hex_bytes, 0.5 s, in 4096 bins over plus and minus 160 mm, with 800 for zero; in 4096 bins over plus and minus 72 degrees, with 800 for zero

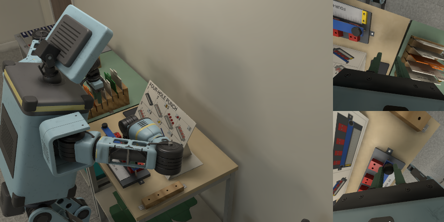R -188 1170 1193, 1 100 -1, -29 -1 -96, 27. L -397 1097 1587, 1 100 0, -56 0 83, 38. Base. Camera 1280, -2 60 80, 100 4 0

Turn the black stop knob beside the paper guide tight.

800800800800800800FF19423497B37FD8145DEA85800800800
